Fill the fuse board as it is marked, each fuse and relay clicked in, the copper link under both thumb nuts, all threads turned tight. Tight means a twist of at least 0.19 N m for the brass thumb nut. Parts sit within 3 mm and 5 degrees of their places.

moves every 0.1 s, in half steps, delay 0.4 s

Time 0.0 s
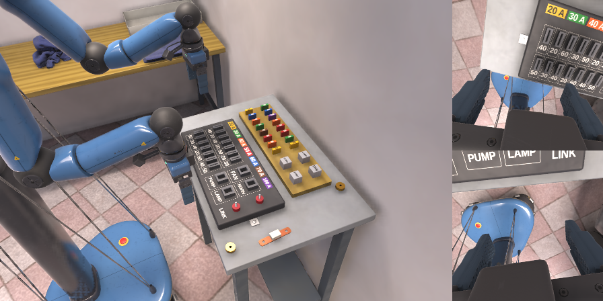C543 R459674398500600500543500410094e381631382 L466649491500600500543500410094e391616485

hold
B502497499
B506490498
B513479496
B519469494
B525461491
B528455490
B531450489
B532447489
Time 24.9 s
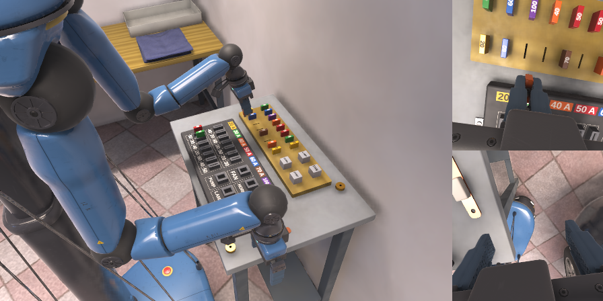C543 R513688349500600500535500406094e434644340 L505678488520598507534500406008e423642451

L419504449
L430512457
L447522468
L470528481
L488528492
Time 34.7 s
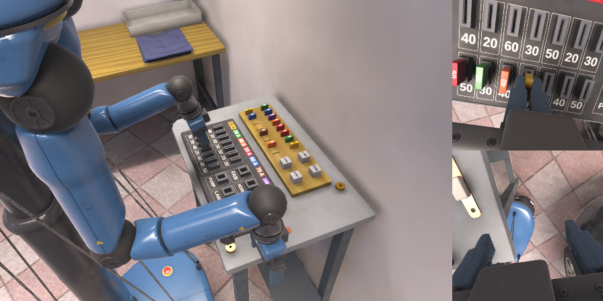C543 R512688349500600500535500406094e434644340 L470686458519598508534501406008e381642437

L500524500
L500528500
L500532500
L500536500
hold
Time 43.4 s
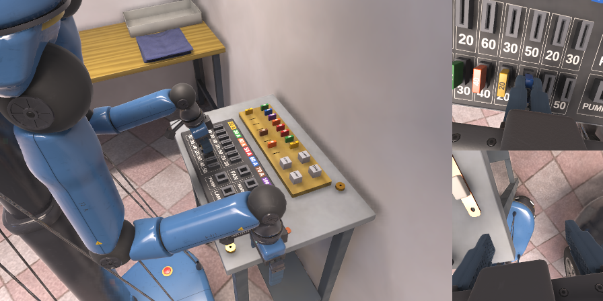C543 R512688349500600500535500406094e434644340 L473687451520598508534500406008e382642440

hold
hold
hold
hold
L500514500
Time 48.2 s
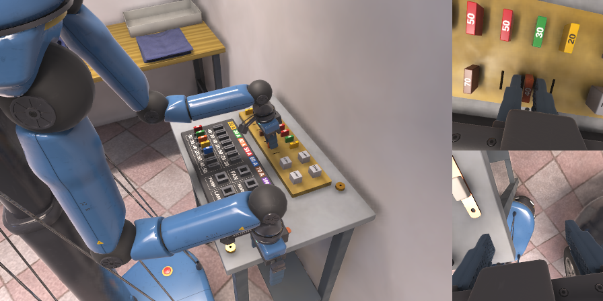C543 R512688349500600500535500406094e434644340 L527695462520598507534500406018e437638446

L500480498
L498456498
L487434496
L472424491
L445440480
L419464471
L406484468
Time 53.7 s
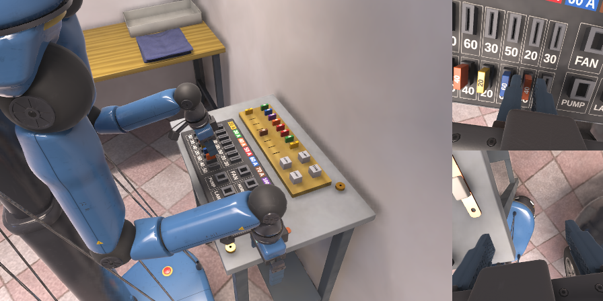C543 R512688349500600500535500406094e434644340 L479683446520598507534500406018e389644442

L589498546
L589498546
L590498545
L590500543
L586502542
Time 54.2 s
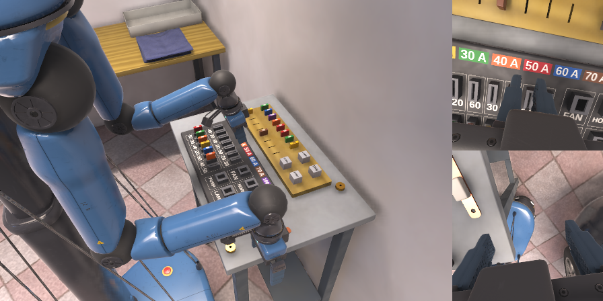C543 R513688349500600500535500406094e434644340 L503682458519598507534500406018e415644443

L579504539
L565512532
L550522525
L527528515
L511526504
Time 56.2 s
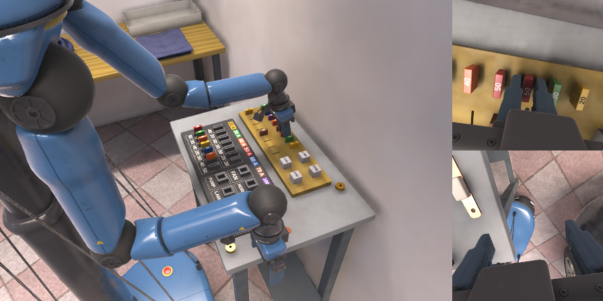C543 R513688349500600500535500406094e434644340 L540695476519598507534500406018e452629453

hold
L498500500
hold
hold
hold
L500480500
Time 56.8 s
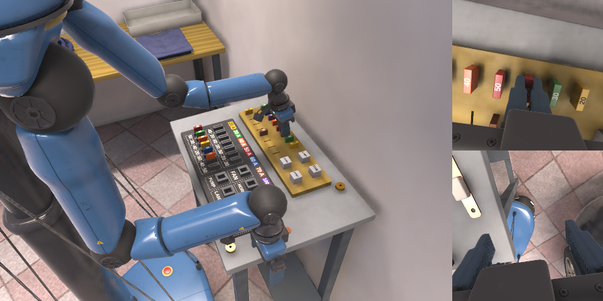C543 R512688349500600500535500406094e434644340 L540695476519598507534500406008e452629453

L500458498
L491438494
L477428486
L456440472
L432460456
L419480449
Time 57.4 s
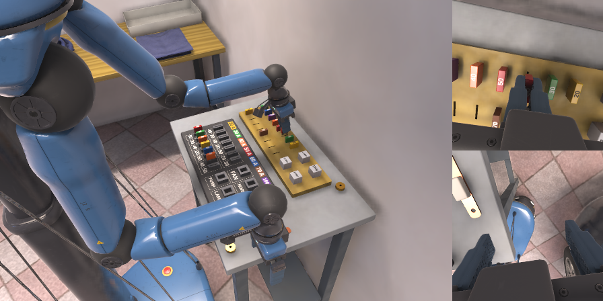C543 R513688349500600500535500406094e434644340 L540689475519598507534500406008e451630453

L416496447
L414502448
L414502446
L414502446
L416502445
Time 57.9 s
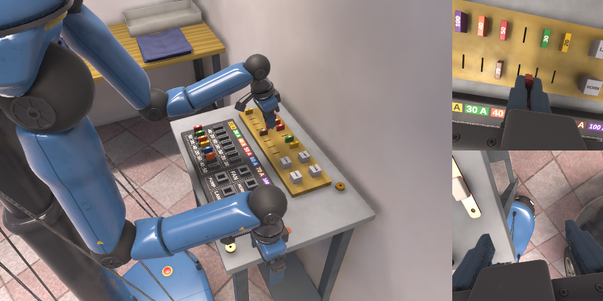C543 R513688349500600500535500406094e434644340 L526677467520598507534500406008e438637448

L414502446
L416500447
L419502449
L425506452
L439514461
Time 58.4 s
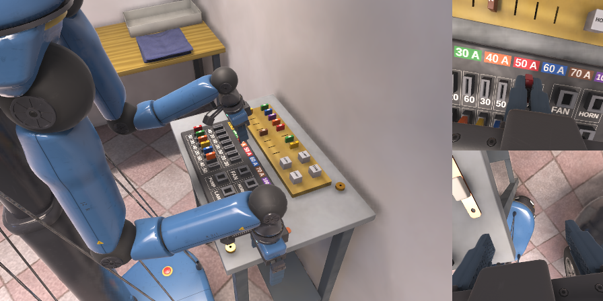C543 R513688349500600500535500406094e434644340 L500677451520598507534500406008e415644442

L456522472
L474526483
L488526492
L498516498
hold
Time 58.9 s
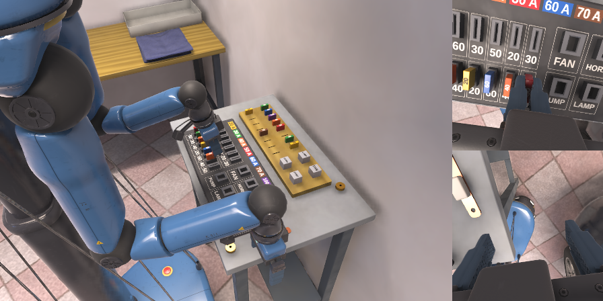C543 R512688349500600500535500406094e434644340 L480679438519598507534500406008e394644442

hold
hold
L500504500
L500510500
L498516500
L500520500
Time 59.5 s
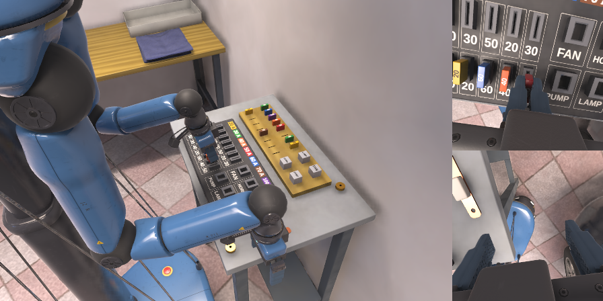C543 R513688349500600500535500406094e434644340 L478684437519598507534500406008e389643443

L500516500
L500516500
L500520500
L500520500
L500524500
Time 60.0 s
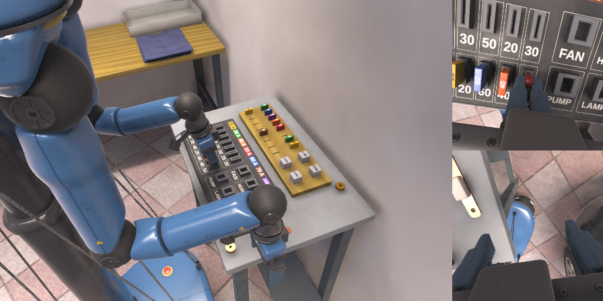C543 R512688349500600500535500406094e434644340 L478687437520598507534500406008e389643444

L500528500
L500532500
L500534500
L500534500
hold
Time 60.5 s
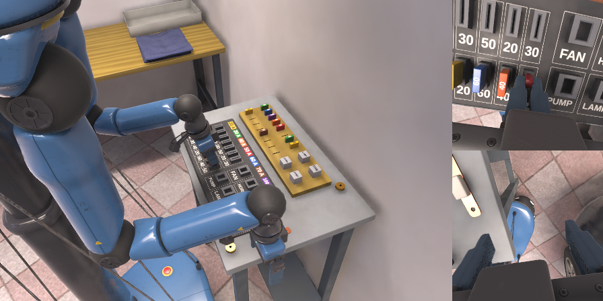C543 R512688349500600500535500406094e434644340 L478687437520598508535500406008e388643444

hold
L500514500
L500504500498500502510
L500500500
hold
hold
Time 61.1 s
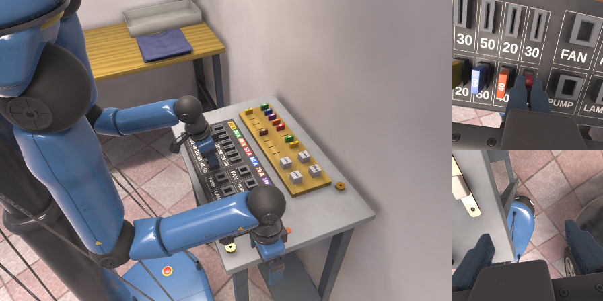C543 R512688349500600500535500406094e434644340 L478688437521598508535500406008e388643444

hold
hold
hold
hold
hold
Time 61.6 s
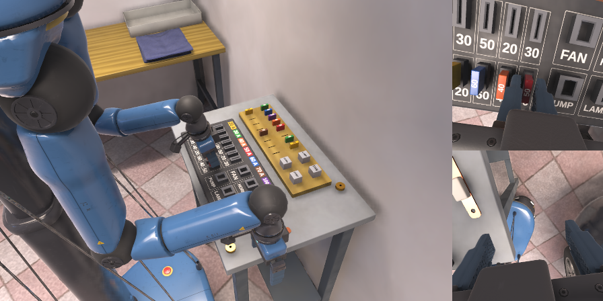C543 R513688349500600500535500406094e434644340 L478689437520598507535500406018e388643444

L502480502
L508460509
L531466533
L556482556
L573494571
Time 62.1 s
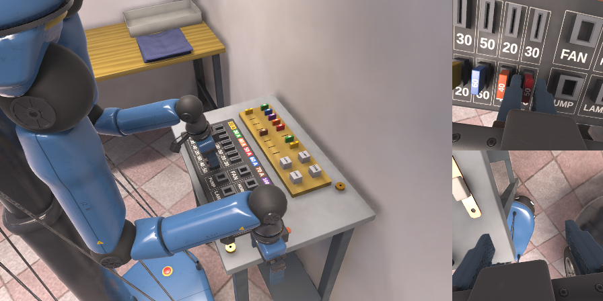C543 R513688349500600500535500406094e434644340 L478688437519598507535500406018e388643444

L578498576
L576500577
L574500577
L576498577
L576498577
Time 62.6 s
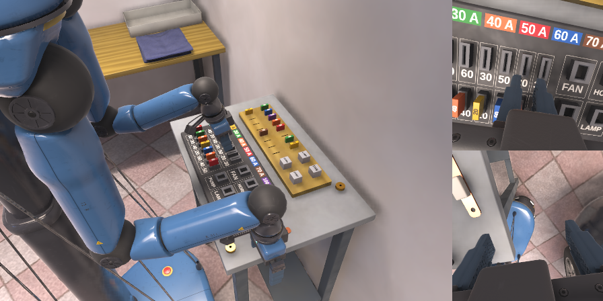C543 R512688349500600500535500406094e434644340 L491682450519598507535500406018e400644441

L576500577
L576500575
L575500573
L571502570
L558512558
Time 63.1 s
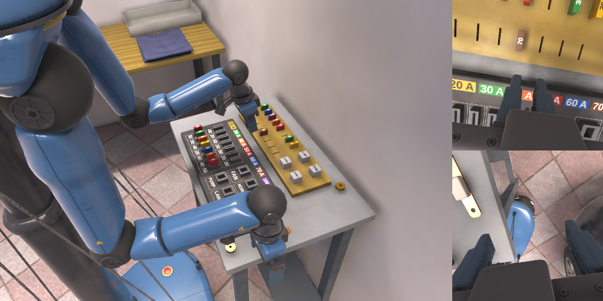C543 R512688349500600500535500406094e434644340 L513682471519598507534500406018e423642447

L543524544
L525528526
L512526510
L502518502
hold
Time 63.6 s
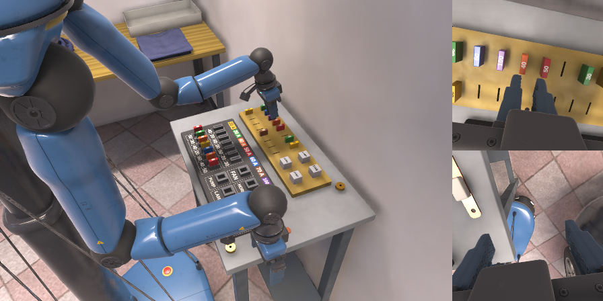C543 R513688349500600500535500406094e434644340 L531684490519598507534500406018e444633457

L500500498
hold
L500502500
L502512500
L502522500
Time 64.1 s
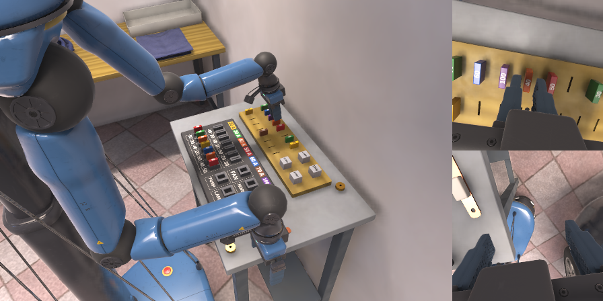C543 R512688349500600500535500406094e434644340 L534689492520598507535500406018e448631459

L502524500
L502522500
L500516500
L498510498
hold
L500500500
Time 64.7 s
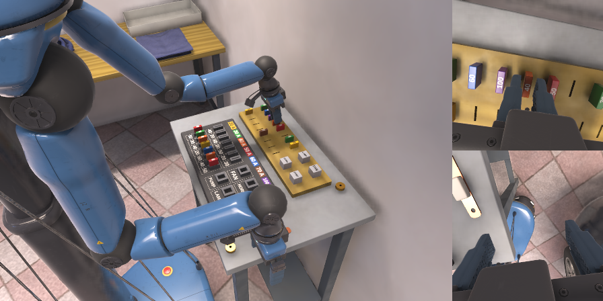C543 R512688349500600500535500406094e434644340 L534693492519598507535500406018e448630459

L500498500500500500482
hold
L500500500
hold
hold
hold
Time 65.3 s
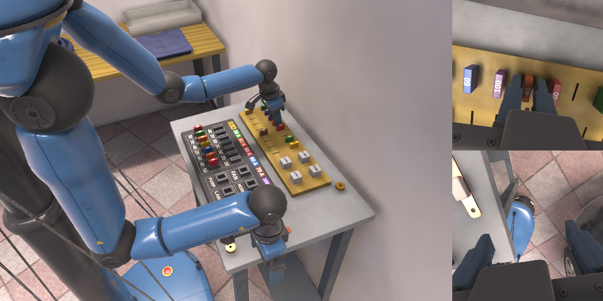C543 R512688349500600500535500406094e434644340 L534695492520598507535500406018e448630459

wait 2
L500478500
L494456499
L469444496
L438446494
L410466489
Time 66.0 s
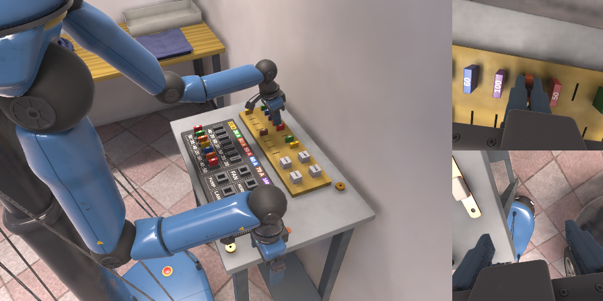C543 R512688349500600500535500406094e434644340 L534695492519598507535500406008e449630459

L396486488
L389498487
L389500487
L394500488
L396500490
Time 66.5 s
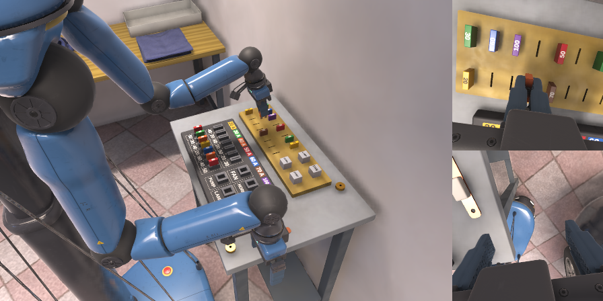C543 R513688349500600500535500406094e434644340 L519682490520598507534500406008e437636456

L408500490
L425502490
L448506494
L469510496
L485508499
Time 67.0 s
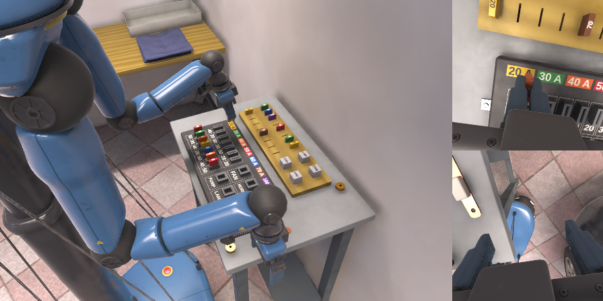C543 R512688349500600500535500406094e434644340 L490682487520598507534500406008e413644447

hold
hold
hold
L500504500
L500510500
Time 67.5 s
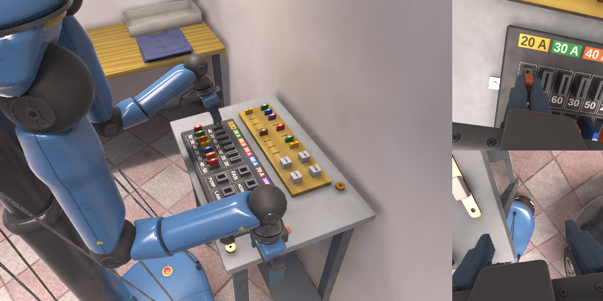C543 R512688349500600500535500406094e434644340 L480684486520598507534500406008e402644441

L500516500
L500520500
L500518500
L500518500
L500520500
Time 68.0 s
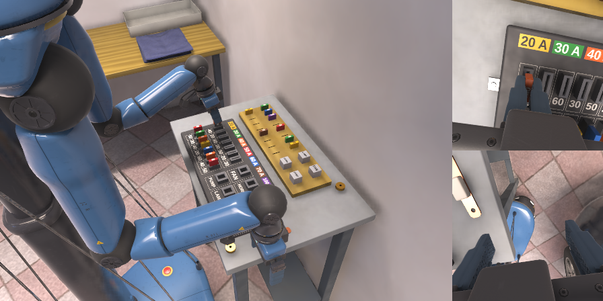C543 R512688349500600500535500406094e434644340 L480685486519598507535500406008e402644441

L500522500
L500524500
L500528500
L500532500
L500536500
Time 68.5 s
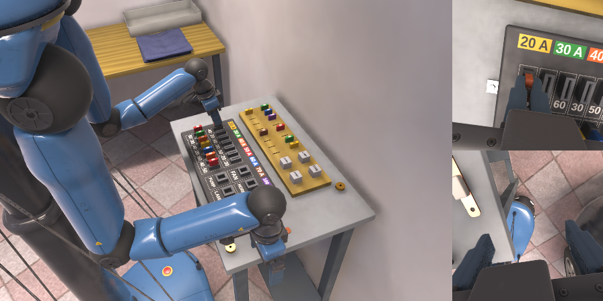C543 R512688349500600500535500406094e434644340 L480687486520598508534500406008e402644441

hold
hold
hold
hold
L500534500
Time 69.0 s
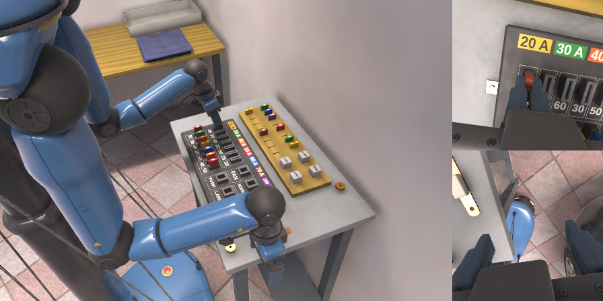C543 R512688348500600500535500406094e434644340 L480688486521597508534501406008e401644441

L500536500
hold
hold
L500518500
L500504500496500503510
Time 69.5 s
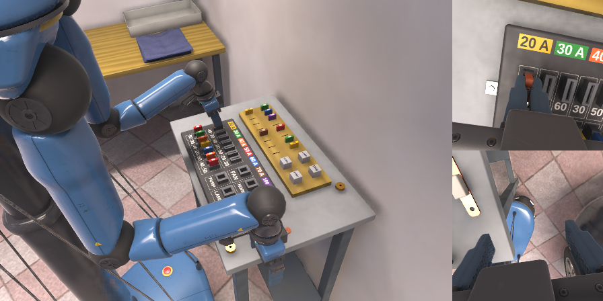C543 R512688348500600500535500406094e434644340 L480688486521598508534501406008e401644441

L500502500
L500500500
hold
hold
hold
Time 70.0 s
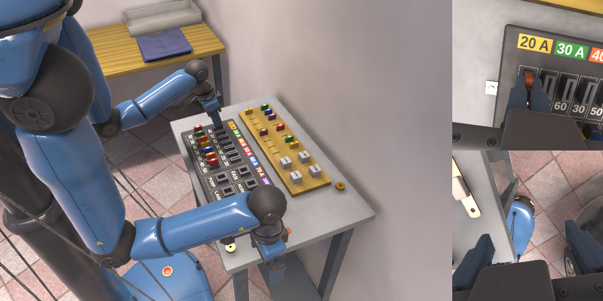C543 R513688349500600500535500406094e434644340 L480688486520598507534500406008e401645441

hold
hold
hold
L500482500
L505464505
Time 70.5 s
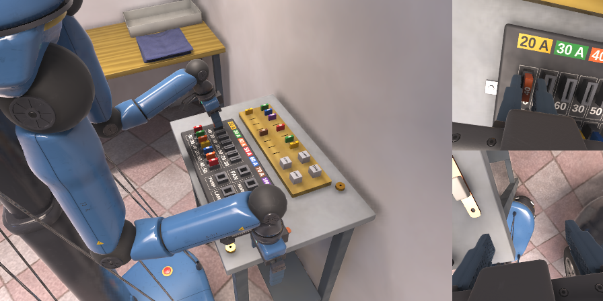C543 R512688349500600500535500406094e434644340 L480688486519598507534500406018e402645441

L529466525
L556480546
L571492559
L576498565
L574502563
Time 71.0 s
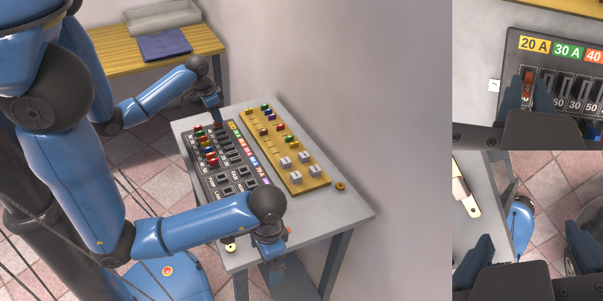C543 R512688349500600500535500406094e434644340 L481684487520598507534500406018e403644442

L568504558
L556512548
L542520537
L525526522
L512526510
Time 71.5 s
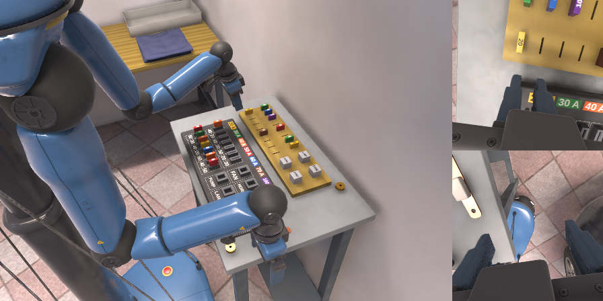C543 R513688349500600500535500406094e434644340 L501682504519598506534499406018e423641455

L502516502
hold
hold
L500500500
L500504500
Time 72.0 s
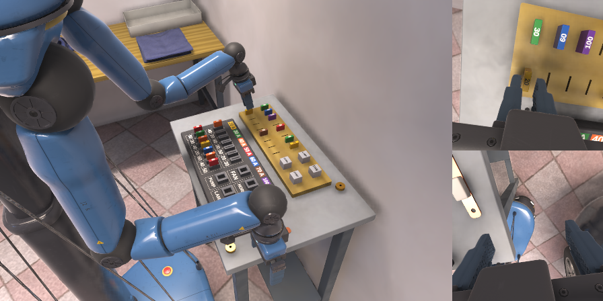C543 R513688349500600500535500406094e434644340 L509688511519598506534499406018e432637462

L500512502
L502522502
L502526500
L500524498502500500500
L498516500
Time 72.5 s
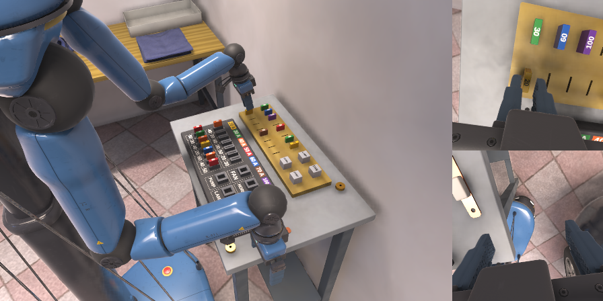C543 R512688349500600500535500406094e434644340 L509689511519598507534500406018e432637462

L500508500
L500502500
hold
L500500500500500500482
hold
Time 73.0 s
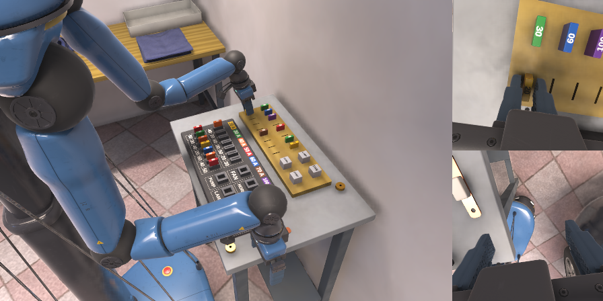C543 R512688349500600500535500406094e434644340 L509695511519598507534500406018e432637461

hold
hold
hold
hold
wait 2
L498480500
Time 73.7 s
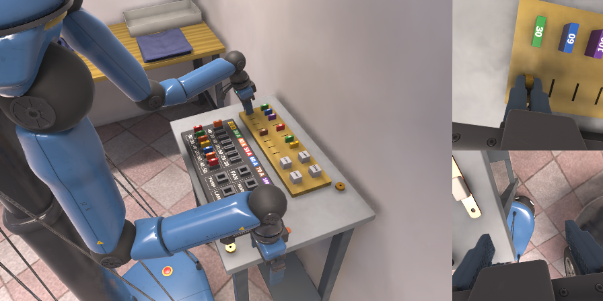C543 R512688349500600500535500406094e434644340 L510695511519598507534500406008e432637461

L498458498
L492438491
L484428481
L465440458
L447462437
L436482425
L436496421
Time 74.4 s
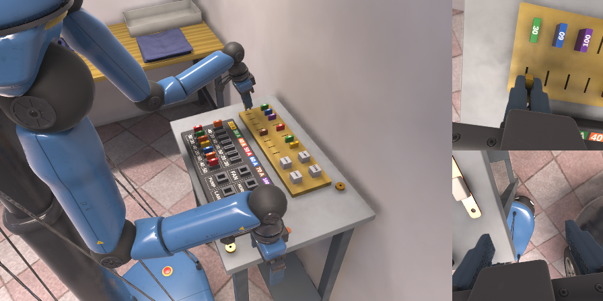C543 R513688349500600500535500406094e434644340 L508685509520598508534500406008e431638461

L436502423
L441506428
L452514440
L462522454
L477528474
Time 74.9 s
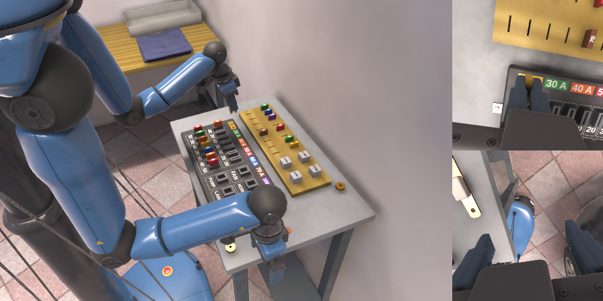C543 R512688349500600500535500406094e434644340 L493677492520598508534501406008e417643450

L490528490
L497516496
hold
L500500500
hold
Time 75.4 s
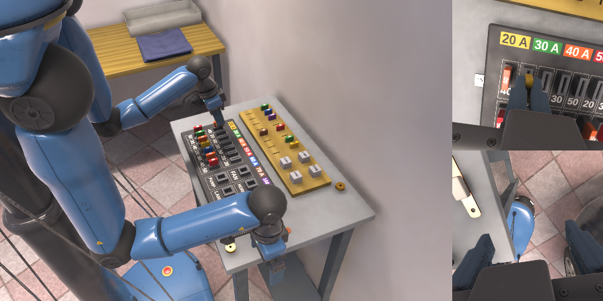C543 R512688349500600500535500406094e434644340 L483682479519598508534500406008e402644441

L500500500
L500506500
L500512502
L500516500
L500518500
L500516500
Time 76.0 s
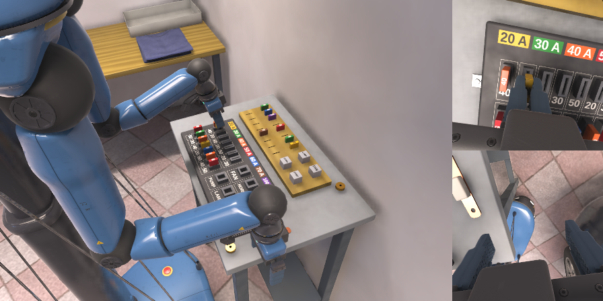C543 R512688349500600500535500406094e434644340 L483684479519598507534500406008e401644441

L500518500
L500518500
L500520500
L500522500
L500526500
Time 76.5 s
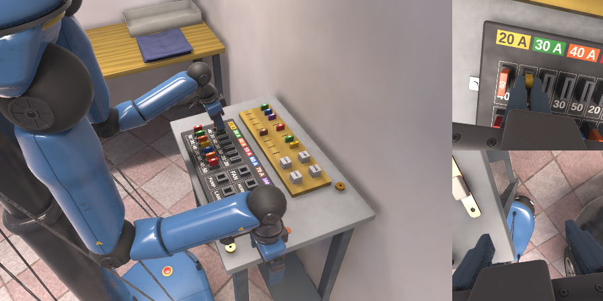C543 R512688349500600500535500406094e434644340 L483687479520598508534500406008e401644440

L500530500
L500532500
L500536500
L500538500496500503500
hold
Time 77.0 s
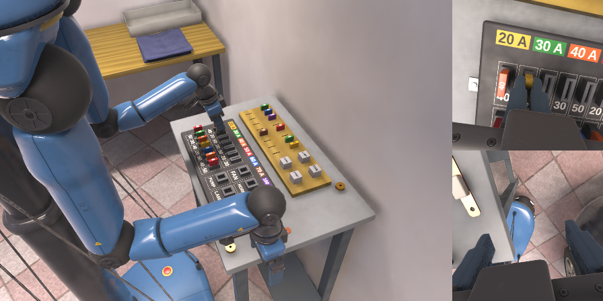C543 R512688348500600500535500406094e434644340 L483688479521597508534501406008e400644440

L500532500
hold
hold
L500518500
L500506500496500503510
L500502500
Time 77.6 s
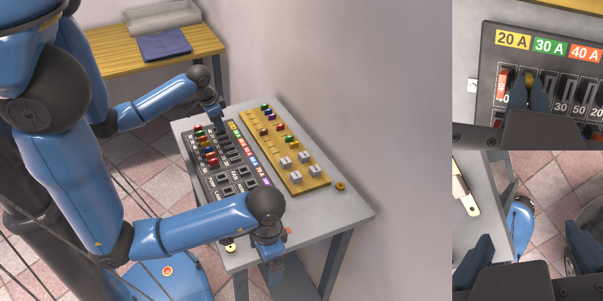C543 R512688348500600500535500406094e434644340 L483689479521597508534500406008e400644440

hold
hold
hold
hold
hold
hold
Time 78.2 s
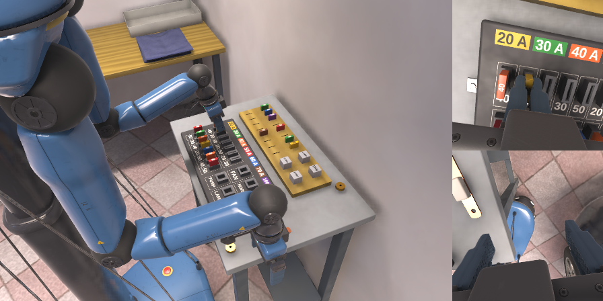C543 R513688349500600500535500406094e434644340 L483689479520598507534499406012e400645440

L502478502
L509460506
L535466524
L565482542
L582494555
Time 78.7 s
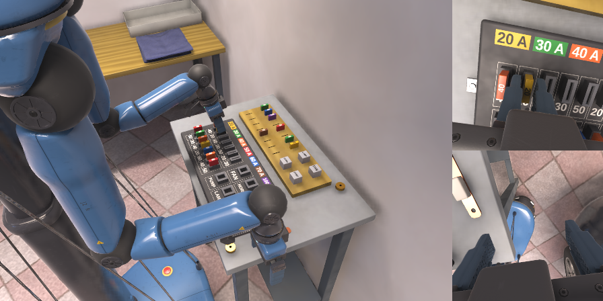C543 R513688349500600500535500406094e434644340 L483688479520598507534499406018e400644440

L589498560
L591498559
L588498556502500500500
L586500554
L582502553
